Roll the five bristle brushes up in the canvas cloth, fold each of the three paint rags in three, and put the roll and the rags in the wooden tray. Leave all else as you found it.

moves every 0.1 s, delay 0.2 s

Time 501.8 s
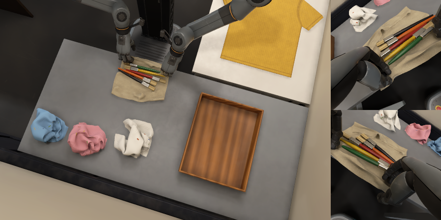C578 R460785381519598505475510404036t516520624i526573624m506573625r485573621e378698425 L502786365493598521538483591004t517464624i524443625m506443624r487443621e579674388

R500497501m500501500 L501497501
R500493500 L501493500
R500490499e497495496 L500491498m500499500
R499492496e497494495 L498492494m500502499
R498496492e499496496 L496496487
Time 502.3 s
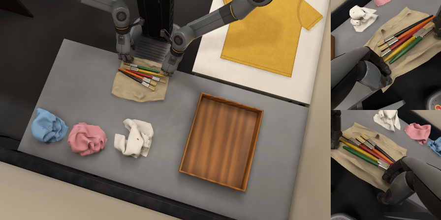C578 R460783382520598505475510404036t516520624i526573624m506573625r485573621e377697425 L502785365493598521537483591005t517464624i524443625m506441626r487443621e580672388

R497500492e500498497 L495500485m500502499
R498504494 L497504488
R499507496 L499507494
R500508499 L499508498
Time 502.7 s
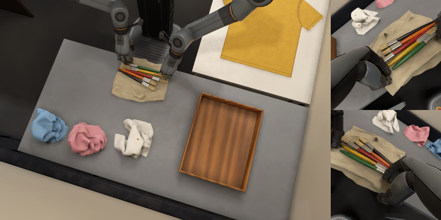C578 R459781379519598506475510404037t516520624i526573624m506574625r485573621e376695423 L500783360493597521538483591005t517463624i524443625m506442625r487443621e579671386

R500509501 L500508500
R500507500 L500506501
R500503500 L501504501
R500502501 L502504502m500497501
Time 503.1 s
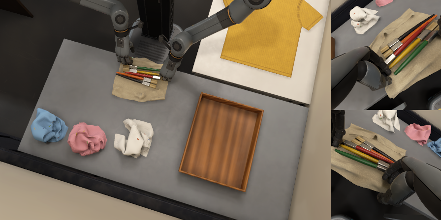C578 R459784378519598505475510404036t516520624i526573624m506573624r485573621e377697423 L500786359493598521538483591003t517464624i524443625m506444624r487443621e577674385

R501502503 L502503504m500496502
R501502504r500501500 L502503506i500500499m500496502
R501502505 L503503508m500497501
R501502506 L503502509
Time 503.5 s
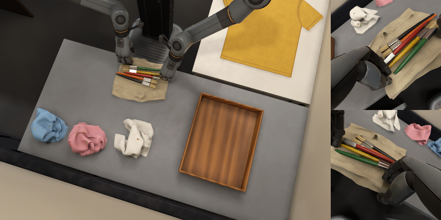C578 R459785378519598505475510404036t516520624i526573624m506573624r485573621e378697424 L500786359493598521537483591004t517463624i524443625m506444624r487443621e578674386

R502502506m500500501r500500501 L503502509
R502502505 L503502508m500497502e501499501
R501502505 L503502507e500499500
R501503505 L503503506i500501500
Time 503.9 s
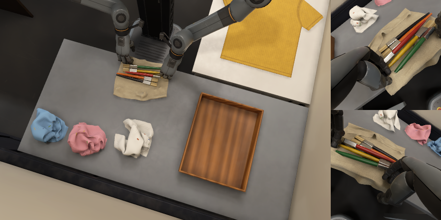C578 R460785380519598505475510404037t516520624i526573624m506573624r485574621e377698424 L501786362493598521537483591004t517463624i524442624m506443624r487443621e579674387

L502503505
Rm500499500
hold
hold
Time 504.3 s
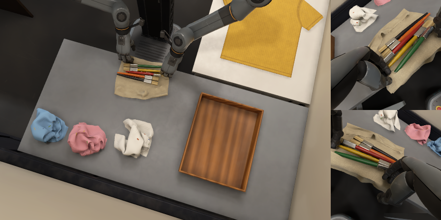C578 R460785381519598505475509404037t516520624i526573624m506574625r485574621e377698425 L502786364493598521538483591004t517463624i524442624m506443624r487443621e579674387

Li500501501
Rr500499500
Li500501500
hold
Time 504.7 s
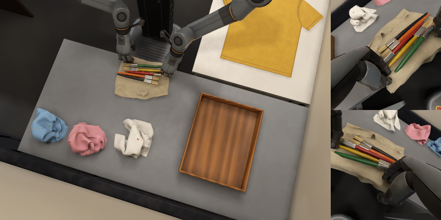C578 R460785381519598505475509404036t516520624i526573624m506573625r485574621e378698425 L502786364493598521538483591004t517463624i524443624m506443624r487443621e579674387

hold
hold
hold
hold
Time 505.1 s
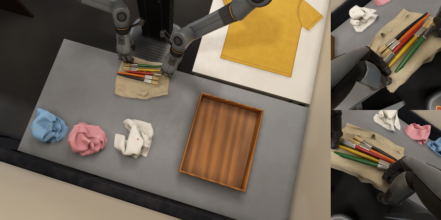C578 R460785381519598505475509404036t516520624i526573624m506573625r485573621e378698425 L502786364493598521538483591004t517463624i524443625m506443624r487443621e579674387

Lm500496502
Rr500500499
L501503501
Rm500501500 L501503499
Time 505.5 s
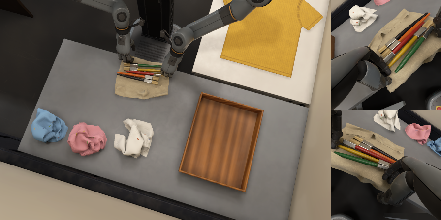C578 R460785381519598505475509404036t516520624i526573624m506573625r485573621e378698425 L502786364493598521538483591004t517463624i524443625m506443624r487443621e579674387

L500503497
Rr500500501 L500502496m500496503
L500502495m500495503
L499502495m500494503
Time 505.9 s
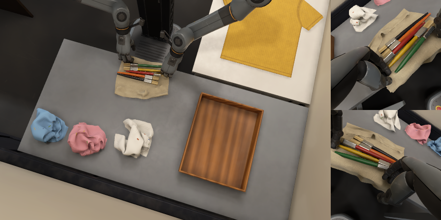C578 R460785382519598505475510404036t516520624i526573624m506573624r485573620e378698425 L502786364493598521538483591003t517463624i524444625m506444624r487443621e579674387

Rm500500501 L499502495i500499500
L499502496
Lm500492504
hold
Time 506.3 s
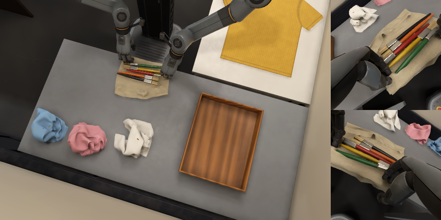C578 R460785382519598505475510404036t516520624i526573624m506573624r485573621e378698425 L501786362493598521537483591003t517464624i524444625m506445624r487443621e578674386

hold
Lm500491504
hold
hold
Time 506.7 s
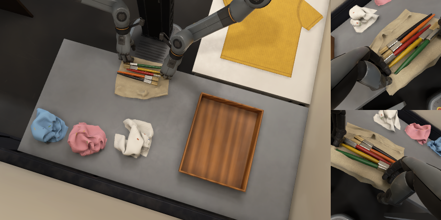C578 R460785382519598505475509404036t516520624i526573624m506573625r485573621e378698425 L501786361493598521537483591003t517464624i524443625m506445624r487443621e578674386

Lm500490504
R500502501t500495500i500505500m500506500r499507500 L500502499t500505500i500495500m500485503r500495500
R500500501t500489500i501511500m500514500r499514500 L500500499t500510500i501490500m500477502r499490500
R500497501t500486500i501514500m500519500r499516500 L501497500t500515500i501485500m500472501r499485500
